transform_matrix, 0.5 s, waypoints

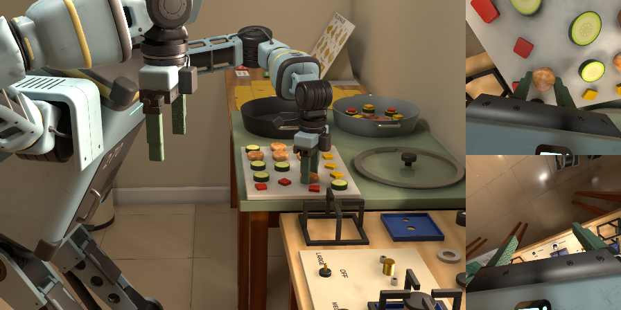R 339 -366 311, 0 0 -100, 0 100 0, 110. L 527 189 30, 0 0 -100, 31 95 0, 44. Base. Camera 606 -1213 629, -18 91 -36, 98 19 0
right matrix: -1.000 0.000 0.001 0.339 0.000 1.000 0.000 -0.366 -0.001 0.000 -1.000 0.311; gripper: 0.110
left matrix: -0.951 0.309 -0.003 0.527 0.309 0.951 0.002 0.189 0.003 0.001 -1.000 0.030; gripper: 0.044
base: 0.000 0.000 0.000

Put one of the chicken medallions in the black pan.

right matrix: -1.000 0.000 0.000 0.339 0.000 1.000 0.001 -0.365 0.000 0.001 -1.000 0.311
left matrix: -0.952 0.307 -0.002 0.524 0.307 0.952 0.002 0.200 0.003 0.001 -1.000 0.078; gripper: 0.042
